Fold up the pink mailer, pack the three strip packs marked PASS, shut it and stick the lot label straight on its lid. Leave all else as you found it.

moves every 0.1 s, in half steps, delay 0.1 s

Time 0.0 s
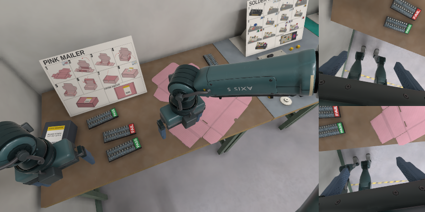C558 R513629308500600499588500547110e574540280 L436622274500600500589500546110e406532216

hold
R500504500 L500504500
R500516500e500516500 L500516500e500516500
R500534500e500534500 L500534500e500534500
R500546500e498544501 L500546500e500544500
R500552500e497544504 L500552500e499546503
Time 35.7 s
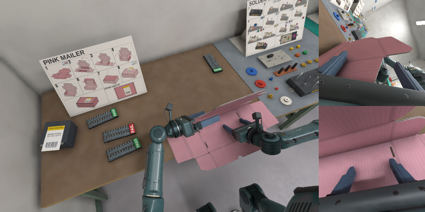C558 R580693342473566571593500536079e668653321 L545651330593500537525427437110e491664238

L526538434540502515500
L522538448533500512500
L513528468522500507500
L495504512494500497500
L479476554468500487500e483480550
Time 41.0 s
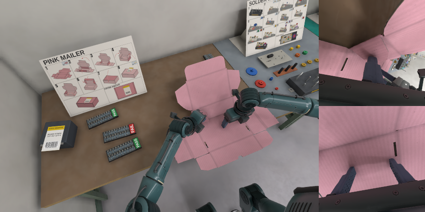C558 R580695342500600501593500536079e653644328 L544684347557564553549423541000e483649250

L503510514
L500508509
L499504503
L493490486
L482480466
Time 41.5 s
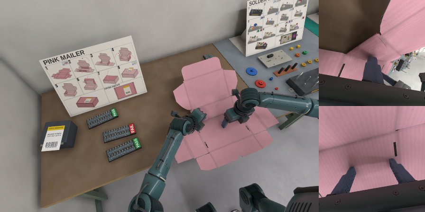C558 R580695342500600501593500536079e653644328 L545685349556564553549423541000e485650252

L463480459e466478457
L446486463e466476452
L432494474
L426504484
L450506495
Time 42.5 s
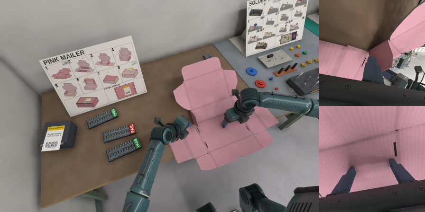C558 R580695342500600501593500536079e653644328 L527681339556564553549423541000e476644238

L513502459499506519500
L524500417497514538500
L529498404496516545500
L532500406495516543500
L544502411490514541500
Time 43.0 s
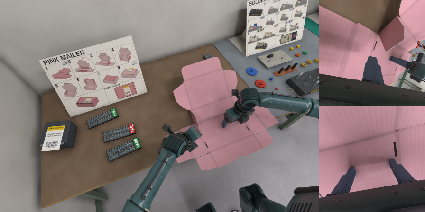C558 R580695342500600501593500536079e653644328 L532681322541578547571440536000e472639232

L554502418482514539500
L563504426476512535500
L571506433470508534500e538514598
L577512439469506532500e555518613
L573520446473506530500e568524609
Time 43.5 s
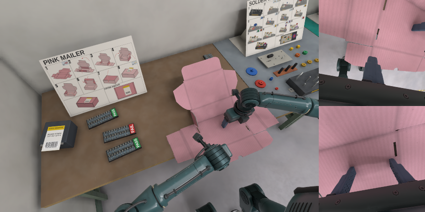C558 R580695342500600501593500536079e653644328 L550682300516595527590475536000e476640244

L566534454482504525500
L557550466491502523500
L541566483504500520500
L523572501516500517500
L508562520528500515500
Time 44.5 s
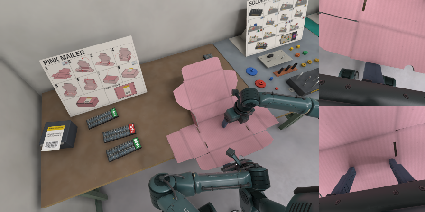C558 R580695342500600501593500536079e653644328 L564699297485590540593500536000e498652266

L491442525486500494500
L487438536486500494500
L481444550488500495500
L477456559492500497500
L475470560
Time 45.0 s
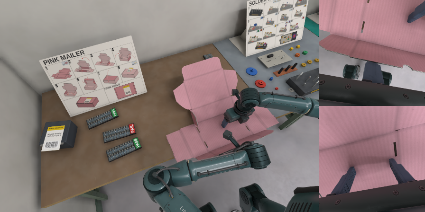C558 R580695343500600501593500536079e653644328 L561684306489595530593500536000e496644270

L477484559e493476508
L477502559e497482506
L477516555503498501500
L483520541505500502500
L491516525
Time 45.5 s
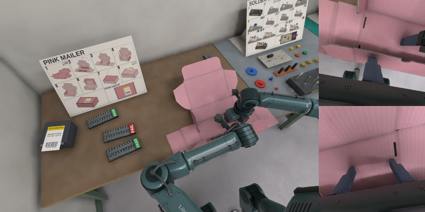C558 R580695343500600501593500536079e653644328 L555683320489595530593500536000e495639271

L501502497496500497500
L510490472488498495500
L519494454483500493500
L523504445483500493500
L525516440483500493500
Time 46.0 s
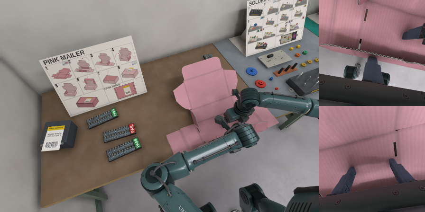C558 R580695343500600501593500536079e653644328 L557683314492597523593499536000e495639271

L523522441483500493500
L514516463488500495500
L505508488495500498500
hold
hold
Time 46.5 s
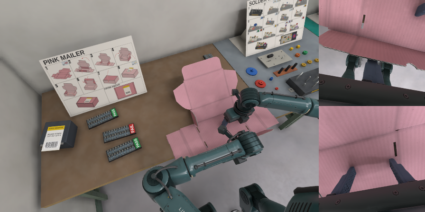C558 R580695343500600501593500536079e653644328 L561686303496599513593499536000e496644269

L456504489e462486470
L412506478
L398506479499502498500
L410506488
L439500521500500491500
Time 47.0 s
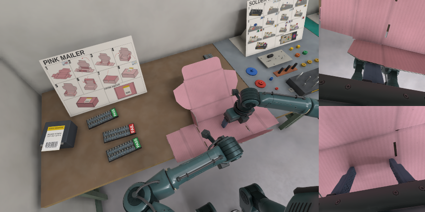C558 R580695343500600501593500536079e653644328 L544687299496599513593499536000e483640258

L465494554499500485500
L484492565492502477500
L499494562487502466500
L517496559487504462500
L533500559490504464500
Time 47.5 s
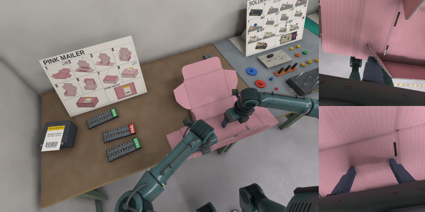C558 R580695343500600501594500535079e653644328 L537685312518598506592481535000e479638252

L545502547496502475500
L545500530502500483500
L548500513e514504518
L549500499
L547502487
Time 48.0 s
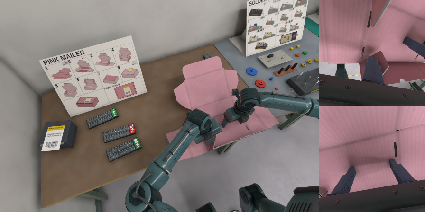C558 R580695343500600501593500535079e653644328 L550685320535593504588465533000e485641259

L539506480
L528508481
L518508486
L509506491
L497502499
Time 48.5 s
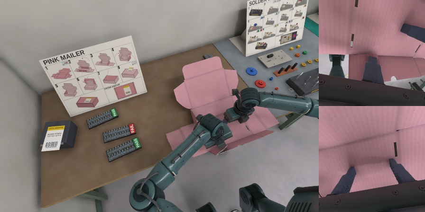C558 R580695343500600501593500535079e653644328 L558686316535593504588465533000e487643261

L474494516
L450488529
L438490519
L436494498501500502500
L432498474501498515500
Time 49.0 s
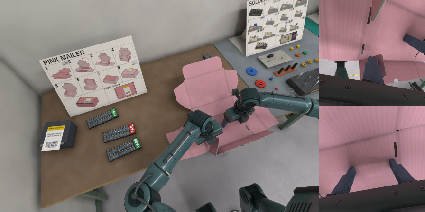C558 R580695343500600501593500536079e653644328 L547684319535594504588466533000e484641258

L436502459501496529500
L460502471500498522500
L485502492
hold
hold
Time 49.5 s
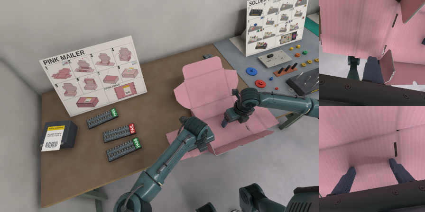C558 R580695343500600501593500536079e653644328 L536683312521598506591478535000e478637251

L501500502
hold
L495504491507498501500
L483514468526492502500
L472522447540488504500
L469528442543488505500
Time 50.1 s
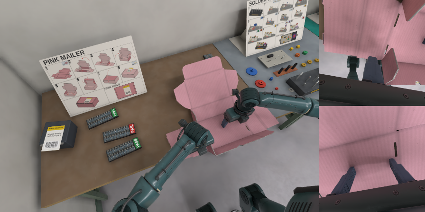C558 R580695343500600501593500536079e653644328 L534685309520597515591476535000e475638244

L473536449538490503500
L474550464531490504500
L475562482530490505500
L475572509532490506500
L476564528531490507500
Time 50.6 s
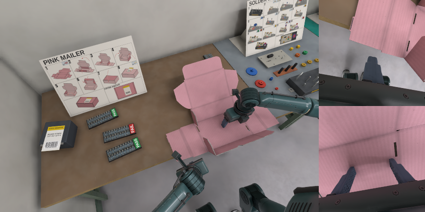C558 R580695343500600501593500536079e653644328 L527696297513586549588468534000e470637216

L481532542527490508500e511528499
L481492542523490506500
L483458524514494497500
L491434509508498489500
L504416507504500486500
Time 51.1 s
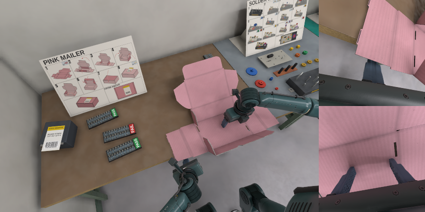C558 R580695343500600501593500536079e653644328 L522700305505573569587463533000e471640213

L516408514503502485500
L536410522500504482500
L553420528495506482500
L562434533491508482500
L565450534490510485500e505510574
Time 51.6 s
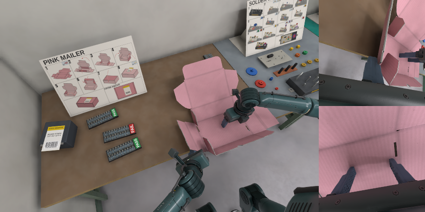C558 R580695343500600501594500535079e653644328 L529677307518570569581449530000e469634215

L564462532492510489500
L542476523493508490500
L487496500
L443518482501502493500
L436540477
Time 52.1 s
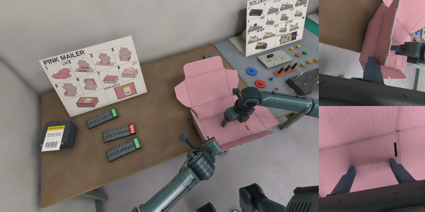C558 R579694343498600501594502534079e654644328 L539670312528574561578445530000e470635227

L441556477502500495500
R505526493497498499500 L442568476501500493500
L453560479
L474532489
hold
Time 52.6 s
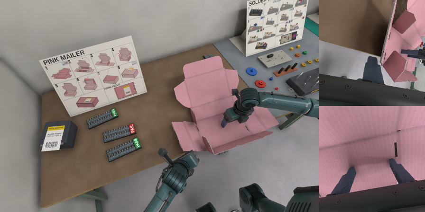C558 R579695343500600502594500535078e653644328 L523684305532571562576441528000e468629209

L500502500500500500500
hold
hold
L476484467487510505500
R507520492 L456464437475520509510
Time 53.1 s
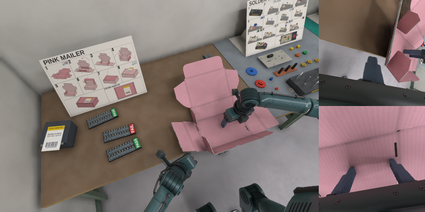C558 R579695343500600502594500535078e653644328 L522685305532571563576441528000e468628208

R507484492497500499500 L469434453472522508508
R509444491496504500491 L495414487471518506517
R514414493497506506500e523466513 L513416511472514510500
R527414488496504509473 L521430532476510515525
R547426482496502514500 L532450556481506519500e502522632
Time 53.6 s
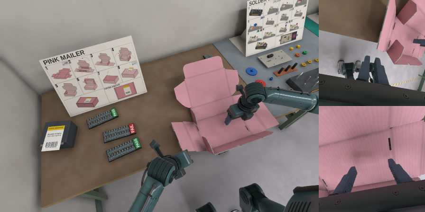C558 R581684341498600500595502533070e656640330 L517668297534586538584455529016e466621209

R561440475494500514474 L544468572483504523519
R568462466492498515500 L554484578484504522500
R567480460490498515477 L560496575483504520514
R567498456489498513500 L565504572481502519500
R567510451488498511482 L568510570481502519512
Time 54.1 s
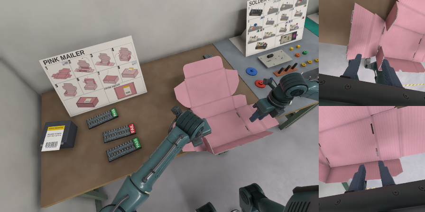C558 R597670334485599494593516532026e677637326 L530660315518596520592476531053e473625249

R564516450488498511500 L569516568482502518500
R561520452488498511489 L568522561483502516509
R550526458491498509500 L558538551486502512500
R538532464493500508500 L546558537491502509505
R525536474496500505500 L534580523496500505500
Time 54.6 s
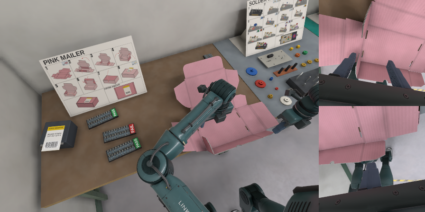C558 R614674321474595484590530531000e700636312 L548666333503600502595497532072e496624278

R515538481497500504500 L523592513498500501503e526536507
R508534485 L514590506e514534497
R505526488498500501500 L511580503
R503516494 L507568501
L502556499502500499500
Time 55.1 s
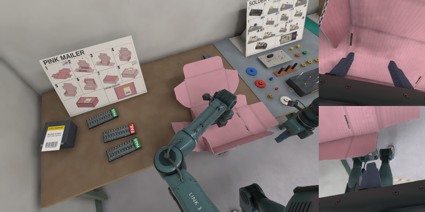C558 R618683315471594481589534530000e707634305 L554689337500600499595500532080e505633281

L500530500
hold
hold
hold
hold
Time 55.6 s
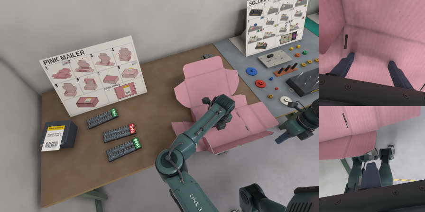C558 R618684314471594481589534530000e707634305 L554693337501600501595499532079e505635281

hold
hold
R498502505
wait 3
R495516512514502488500
R491528521531504477500
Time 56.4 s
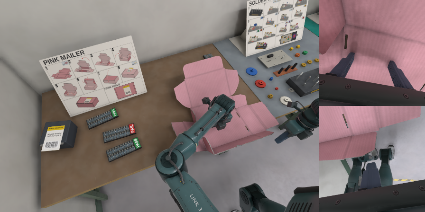C558 R618684315471594481589534530000e707635305 L554693337501600501595499532079e505635281

R487532523535504472500
R488530524533504473500
R486514537525504483500
R483498550
R476488558495500503500
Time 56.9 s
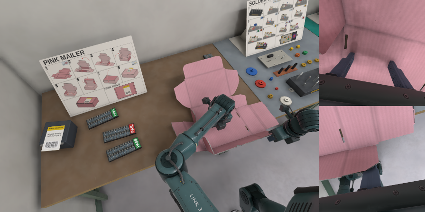C558 R615691322492599510595505532000e695643312 L554693337501600501595499532079e505635281

R470484559483498511500
R460486553475498517500
R453488543470496520500
R449492527472496519500e466502520
R445494511477496517500e464508517
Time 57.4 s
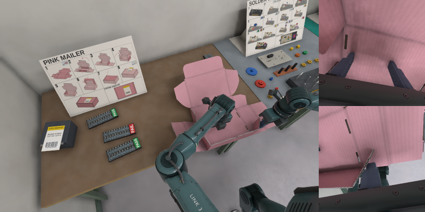C558 R606687335481598493593520532000e688644317 L554693337501600501595499532079e505635281

R448496496487498514500e469514510
R455498483494500510500
R464500474498500505500
R471504466
R478510462
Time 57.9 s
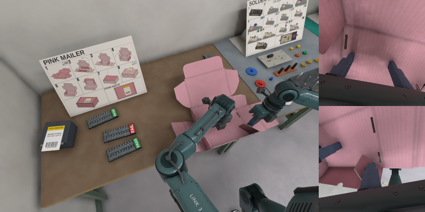C558 R593685333471594481589534530000e680646320 L554693337501600501595499532079e505635281

R484514465
R491512473
R495510482
R500508491
R501504502
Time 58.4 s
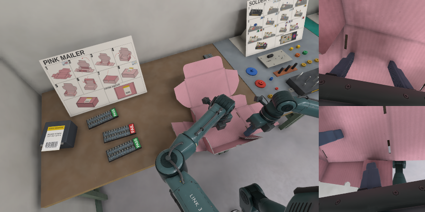C558 R590688324471594482589534530000e678649319 L554693337501600501595499532079e505635281

R510490528
R522478551
R538482550
R553490540502500499500
R572500525510502488500
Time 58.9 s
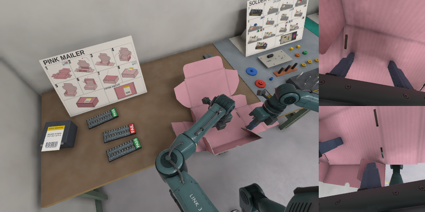C558 R595685332471594481589534530000e681646320 L554693337501600501595499532079e505635281

R581504512518504479500
R554504503515504485500
hold
R500504504501500497500
hold
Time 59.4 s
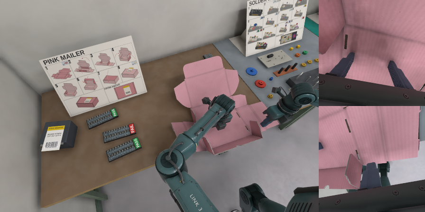C558 R609684334480598492593522531000e691642316 L554693337501600501595499532079e505635281

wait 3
R498502501
hold
hold
R499504503
hold
hold
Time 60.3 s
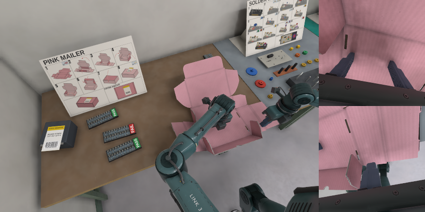C558 R609685335481598492593521531000e691642316 L554693337501600501595499532079e505635281

R503494539496508518500
R503486575494518535500
R506486589495520539500
R504490590497520538500
R502496594496520531500
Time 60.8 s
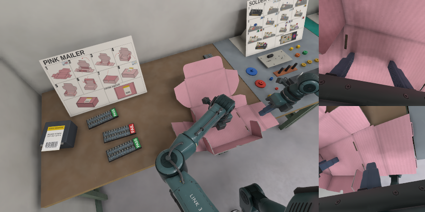C558 R610682350457590492588544519000e695641313 L554693337501600501595499532079e505635281

R497502598497518524500
R491510599500516518500e466510520
R489516599500516513500
R483524588499514512500
R473532573500512513500
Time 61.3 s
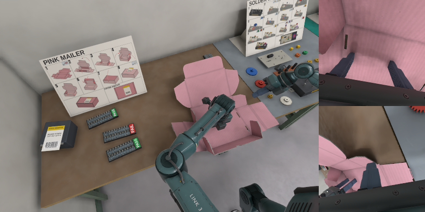C558 R608684376439579499579561504000e689644316 L554693337501600501595499532079e505635281

R461532545502510517500
R452528516502508521500
R453518488500504522500
R464506467501502520500
R484490448
